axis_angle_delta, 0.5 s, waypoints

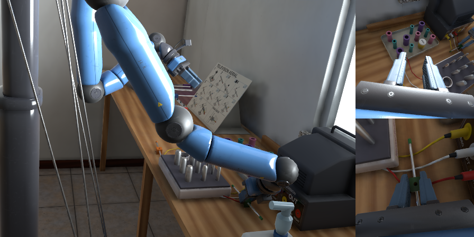R 555 -217 29, 0 67 -74, 100 1 0, 21. L 503 210 285, 67 -47 -57, -58 -82 0, 34. Base. Camera -41 -1144 610, 32 89 -31, 95 -30 12

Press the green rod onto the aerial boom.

right position: 0.0 -0.1 1.8; rotation: 0.01 0.01 -1.00 1.0; gripper: 0.0
base: 0.0 0.0 0.0
